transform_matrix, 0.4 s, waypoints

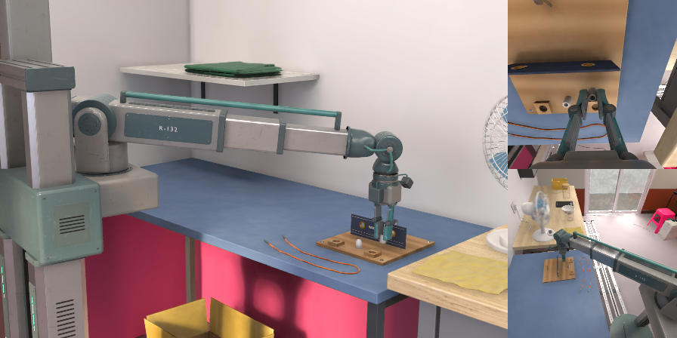R 638 -424 57, 0 0 -100, 16 -99 0, 16. Base. Camera -646 -1676 622, 56 80 -22, 82 -57 0
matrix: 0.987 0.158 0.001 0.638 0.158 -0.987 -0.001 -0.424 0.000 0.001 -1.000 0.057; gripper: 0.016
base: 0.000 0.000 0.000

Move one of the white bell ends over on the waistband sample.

matrix: 0.987 0.158 0.000 0.590 0.158 -0.987 -0.001 -0.437 -0.001 0.001 -1.000 0.051; gripper: 0.009
